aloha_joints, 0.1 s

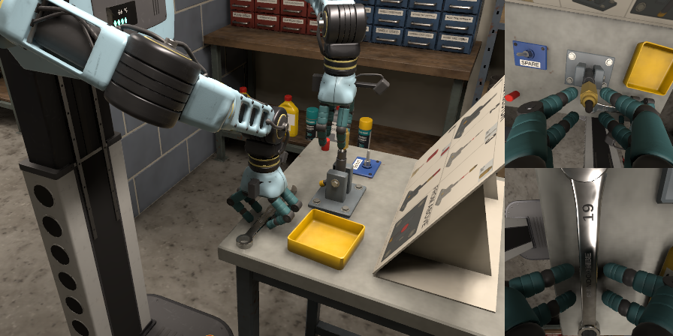R joints 76 8 -119 89 74 -60 91, 366 12 -5, 0 0 -100, 100 -3 0, 29, tips 19 -22 109, 19 23 109, -19 23 109, -19 -23 109. L joints 76 42 -88 103 -102 84 -22, 457 147 146, 0 0 -100, 12 -99 0, 27, tips 19 21 131, 19 -21 131, -19 -21 131, -19 21 131. Torso joints 808. Base. Camera 682 -688 575, -38 77 -51, 90 43 -1
[1.320, 0.736, -1.542, 1.803, -1.787, 1.475, -0.381, 0.24, 0.019, 0.021, 0.131, 0.019, -0.021, 0.131, -0.019, -0.021, 0.131, -0.019, 0.021, 0.131, 1.323, 0.133, -2.077, 1.555, 1.291, -1.041, 1.595, 0.26, 0.019, -0.022, 0.109, 0.019, 0.023, 0.109, -0.019, 0.023, 0.109, -0.019, -0.023, 0.109, 0.808, 0.000, 0.000, 0.000]

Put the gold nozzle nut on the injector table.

[1.344, 0.766, -1.566, 1.801, -1.766, 1.456, -1.037, 0.24, 0.019, 0.021, 0.131, 0.019, -0.022, 0.131, -0.019, -0.021, 0.131, -0.019, 0.021, 0.131, 1.323, 0.133, -2.077, 1.554, 1.291, -1.041, 1.595, 0.26, 0.019, -0.023, 0.109, 0.019, 0.023, 0.109, -0.019, 0.023, 0.109, -0.019, -0.023, 0.109, 0.808, 0.000, 0.000, 0.000]
